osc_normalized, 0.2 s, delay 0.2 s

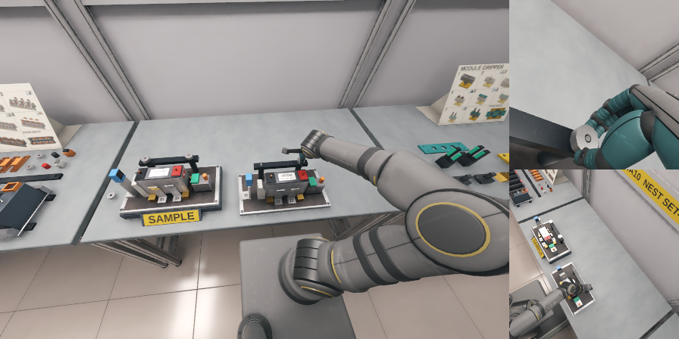R 437 -79 117, 1 1 -100, 91 -42 1, 20, tips 9 21 104, 16 55 105, 4 53 105. Base. Head -6 53. Camera 13 151 633, 60 -6 -80, -10 -100 0

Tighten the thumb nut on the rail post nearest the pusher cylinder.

[-0.002, -0.003, 0.006, 0.001, -0.002, -0.192, 0.87, 0.000, 0.000, 0.000, -0.001, -0.006, -0.005, 0.000, 0.000, 0.000, 0.000, 0.000, 0.000, 0.000, 0.000]
